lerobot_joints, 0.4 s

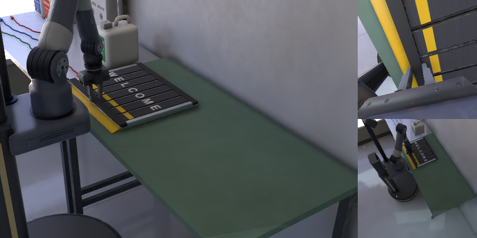R joints -31 39 125 0 16 -58, 292 140 37, 0 0 -100, 100 -1 0, 27. Torso joints 556. Base. Camera -513 -1577 1026, 50 71 -50, 82 -57 2
{"j1.pos": -31.0, "j2.pos": 39.3, "j3.pos": 124.9, "j4.pos": -0.3, "j5.pos": 15.7, "j6.pos": -58.1, "grip.pos": 25, "t1.pos": 555.8, "forward.pos": 0.0, "left.pos": 0.0, "turn_left.pos": 0.0}

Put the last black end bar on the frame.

{"j1.pos": -30.9, "j2.pos": 39.8, "j3.pos": 124.7, "j4.pos": -0.4, "j5.pos": 15.4, "j6.pos": -58.1, "grip.pos": 38, "t1.pos": 555.5, "forward.pos": 0.0, "left.pos": 0.1, "turn_left.pos": 0.0}
